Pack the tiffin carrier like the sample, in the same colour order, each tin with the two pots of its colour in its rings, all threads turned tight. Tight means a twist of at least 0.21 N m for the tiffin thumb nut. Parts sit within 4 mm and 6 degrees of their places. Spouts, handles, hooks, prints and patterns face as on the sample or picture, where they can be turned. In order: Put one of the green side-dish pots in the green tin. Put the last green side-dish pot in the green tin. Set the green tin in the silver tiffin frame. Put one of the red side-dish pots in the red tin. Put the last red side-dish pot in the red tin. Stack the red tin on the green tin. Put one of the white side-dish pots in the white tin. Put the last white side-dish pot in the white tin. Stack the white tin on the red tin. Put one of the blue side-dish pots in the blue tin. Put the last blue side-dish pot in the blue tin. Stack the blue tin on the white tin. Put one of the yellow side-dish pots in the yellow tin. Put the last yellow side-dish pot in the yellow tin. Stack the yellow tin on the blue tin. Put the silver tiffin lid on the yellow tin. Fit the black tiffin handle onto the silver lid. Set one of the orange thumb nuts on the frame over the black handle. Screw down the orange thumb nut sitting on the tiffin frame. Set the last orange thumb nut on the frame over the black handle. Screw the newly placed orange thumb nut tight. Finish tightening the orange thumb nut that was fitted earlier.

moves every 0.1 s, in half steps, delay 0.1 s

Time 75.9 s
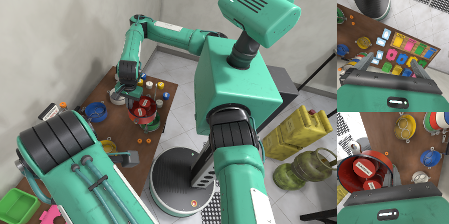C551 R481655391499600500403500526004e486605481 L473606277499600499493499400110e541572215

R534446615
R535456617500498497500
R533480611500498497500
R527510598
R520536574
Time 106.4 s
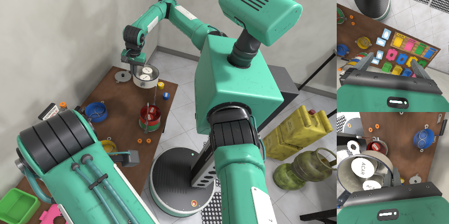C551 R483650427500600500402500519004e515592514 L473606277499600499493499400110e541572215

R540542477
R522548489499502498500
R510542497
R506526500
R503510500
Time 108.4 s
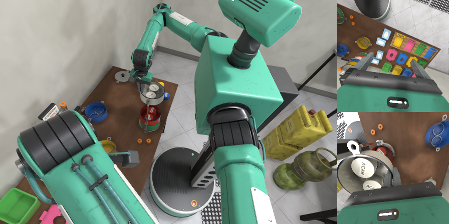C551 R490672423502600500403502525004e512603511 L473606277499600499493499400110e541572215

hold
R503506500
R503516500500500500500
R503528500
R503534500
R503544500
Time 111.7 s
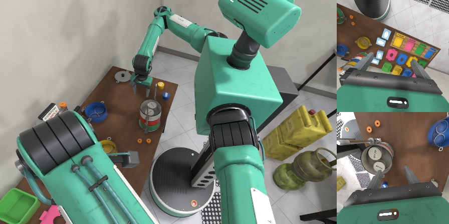C551 R489679430501600500403500524064e521605518 L473606276499600499493499400110e540572215

R488558614500496500500
R490582613500494500500
R493586607500494500500
R508588603501494502500e560506522
R527584600501494502500
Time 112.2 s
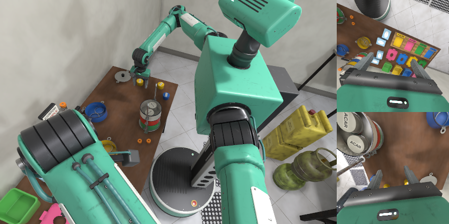C551 R486698461501600500402501519064e541608527 L473606277499600499493499400110e540572215

R556576592501494502500
R584566578501496502500
R610548554501496502500
R626530532500496500500
R629520514500496500500
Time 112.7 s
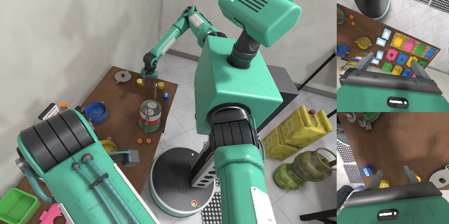C551 R506713478500600500401500515064e564607532 L473606277499600499493499400110e540572215

R623522507500496500500
R603530502
R579538501
R547540500
R521536500500500500500
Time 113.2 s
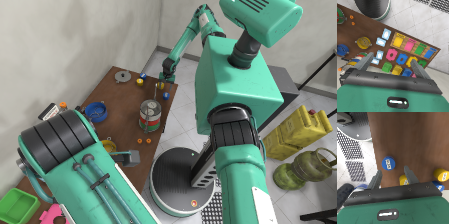C551 R532721480500600500401500513064e576604533 L473606277499600499493499400110e540572215

R507520499
hold
hold
R503498500
hold
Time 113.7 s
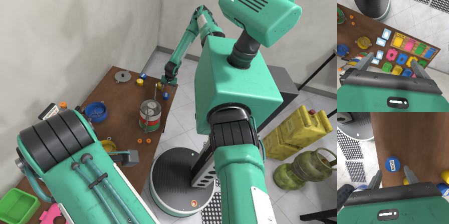C551 R534725480500600500401500513064e574605533 L473606277499600499493499400110e540572215

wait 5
R502500499
hold
hold
R502498499
R502502499
R502518499
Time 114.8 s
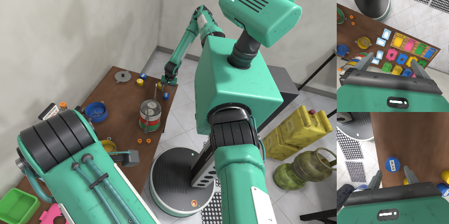C551 R534725480500600500401500513064e574606533 L473606277499600499493499400110e540572215

R502536499
R502546499
R502546499
R503536500
R502524499
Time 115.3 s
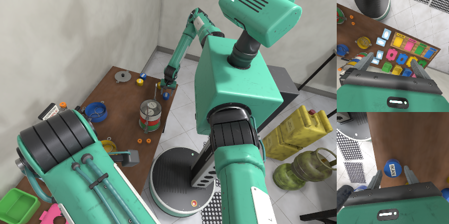C551 R534735480500600500401500513064e566612532 L473606277499600499493499400110e540572215

R502512499
hold
R500498500499500498500
hold
hold
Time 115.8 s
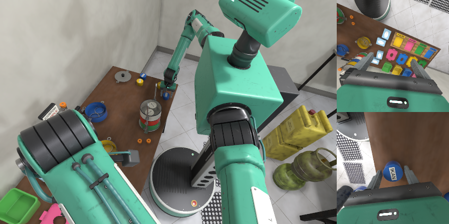C551 R534737480501600500401501513064e565613532 L473606277499600499493499400110e540572215

R503500500498500501492
hold
R503498500501500502492
R502498499501500502492
hold
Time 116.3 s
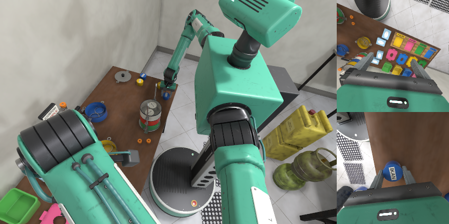C551 R534737480500600500401500513053e566612532 L473606277499600499493499400110e540572215

R502498499500500500492
R501494502
R501474502
R496448498
R471430488
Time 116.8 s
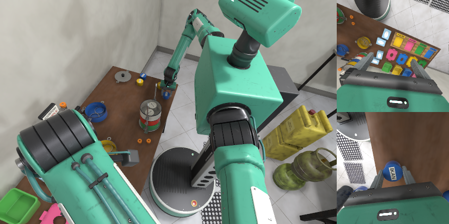C551 R533730479500600500401500513053e569610532 L473606277499600499493499400110e540572215

R440426475
R407440463500502500500
R385462456500504500500
R371478452500506500500e391530482
R367484450500506500500e378526472
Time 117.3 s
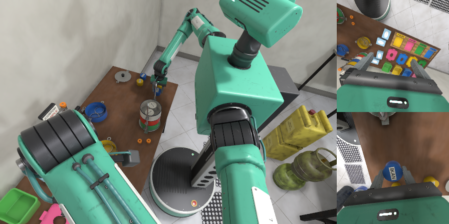C551 R505719469501600499401501516053e556612530 L473606277499600499493498400110e540572215

R367486450501508502500
R370488447501508502500
R370488447500508503500
R368486449498508501500
R367488450500508500500e397516440
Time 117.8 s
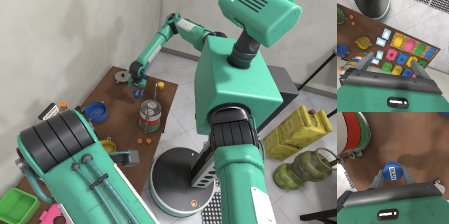C551 R473717457501600500403501523053e527619519 L473606277499600499493499400110e540572215

R367488450501506502500e395508431
R368488449501506502500
R370488450500506503500
R374492452500504503500
R379496455500504503500
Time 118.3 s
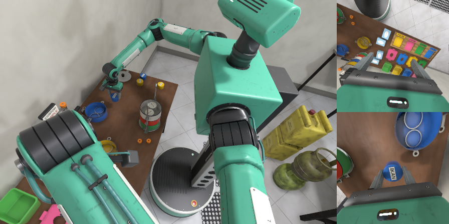C551 R435715442501600500404501528053e502622499 L473606277499600499493499400110e541572215

R396506460
R416516468
R446526482
R471526493
R493518501
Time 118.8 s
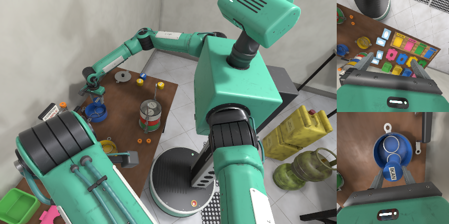C551 R418719435500600500404500529053e491627481 L473606277499600499493499400110e541572215

hold
R504500505
hold
hold
hold
hold
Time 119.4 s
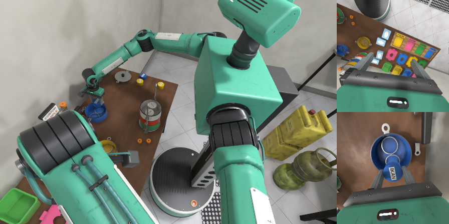C551 R418720435500600500404500529053e491628481 L473606277499600499493499400110e541572215

hold
hold
R503498503
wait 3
R503516500500500497500
R503536500
R503552500
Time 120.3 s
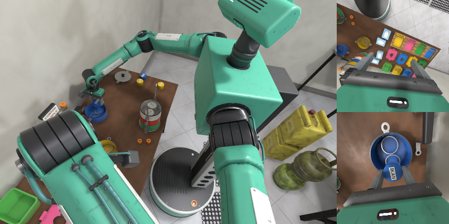C551 R418726435501600500404501529053e490630479 L473606277499600499493499400110e541572215

R501552502
R501544502
R501530502
R503522500
R501516502
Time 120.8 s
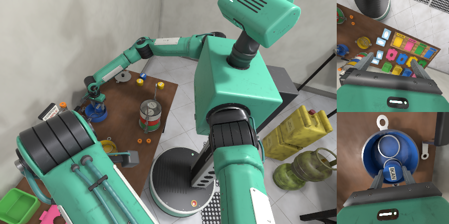C551 R418736435501600500404501529053e490636474 L473606277499600499493499400110e541572215

R503510500
hold
hold
R501498502500500500511
R501494502
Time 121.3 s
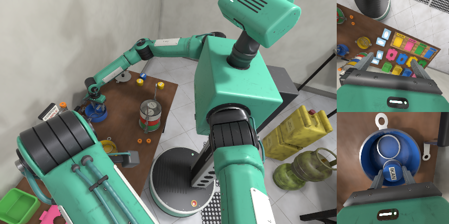C551 R418736435501600500404501529053e491637474 L473606277499600499493499400110e541572215

R501474502
R505448503
R510416512
R519400526
R539410556
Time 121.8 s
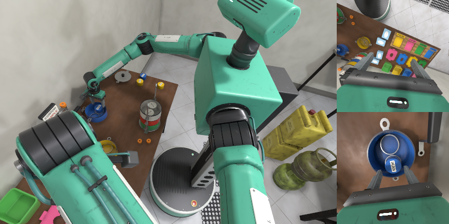C551 R421719439500600500404500529064e492628483 L473606277499600499493499400110e541572215

R561438585e551452593
R576470606499504498500e567464595
R581492612
R583508615500504500500
R583516615500506500500
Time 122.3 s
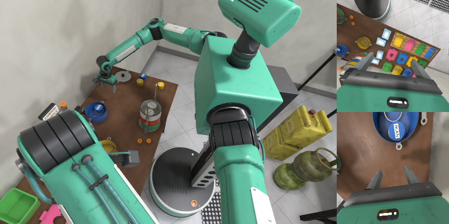C551 R440714466500600500405500532064e510619507 L473606277499600499493499400110e541572215

R585520617500506500500
R585518617500506500500
R583518615500506500500
R583518615500506500500
R583518615500506500500
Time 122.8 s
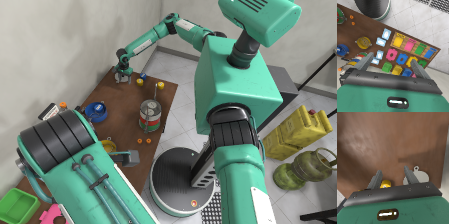C551 R459719494500600500407500536064e534617523 L473606277499600499493499400110e541572215

R583518615e577478532
R582518611502504499500
R579516606500506500500
R570514593
R557510577
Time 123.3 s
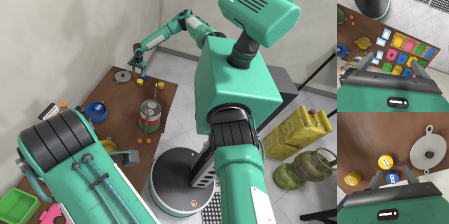C551 R480723522500600499409500540064e553612530 L473606277499600499493499400110e540572215

R539506556
R528504537502502499500
R514502517
hold
hold
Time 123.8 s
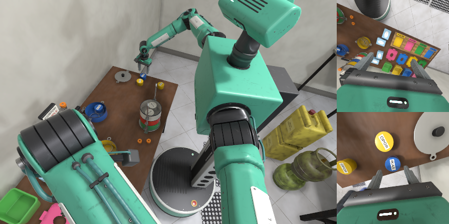C551 R486725531501600500409501541064e558611531 L473606277499600499493499400110e540572215

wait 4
R500498497
hold
R500496497
hold
R502498499
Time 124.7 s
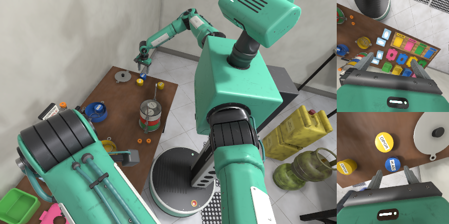C551 R486725530501600500409501541064e558611531 L473606277499600499493499400110e540572215

R502502499
R502518499
R502536496498500501500
R502546496
R502546499
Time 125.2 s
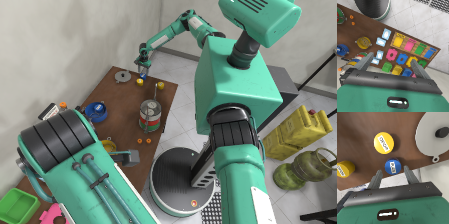C551 R486733530500600499409501541064e555614530 L473606277499600499493499400110e540572215

R500536500
R502524499
R502510499
hold
hold
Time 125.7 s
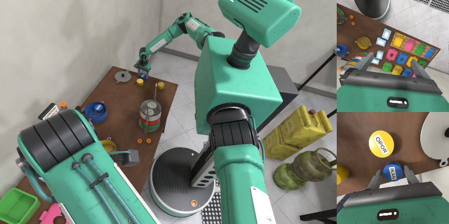C551 R486737530500600499409500541064e552617529 L473606277499600499493499400110e540572215

hold
R502498499500500500492
hold
R502498499500500500492
R502498499500500500492
hold
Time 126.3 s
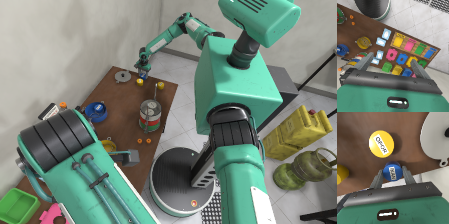C551 R485737530500600499409501541053e552617529 L473606277499600499493499400110e540572215

hold
R503486500501500502492
R503462500
R495434491
R483410473e518462509
R467412445
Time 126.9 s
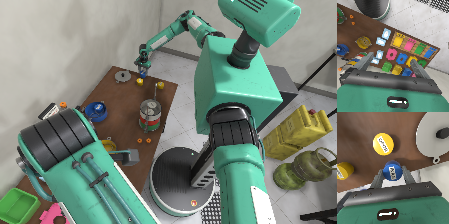C551 R484726528499600500409500541053e556612531 L473606277499600499493498400110e540572215

R449432417499498498500
R434460396499496498500
R426478387500496500500
R424488384500496500500
R425492383500496500500
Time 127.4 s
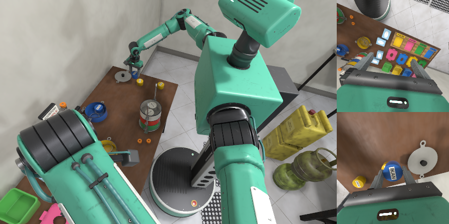C551 R467716502500600500408500539053e543613527 L473606277499600499493498400110e540572215

R427494381500494500500e406522459
R427494381500494500500e402518452
R425494383498494501500e401518444
R425494383500494503500
R424494381501494502500
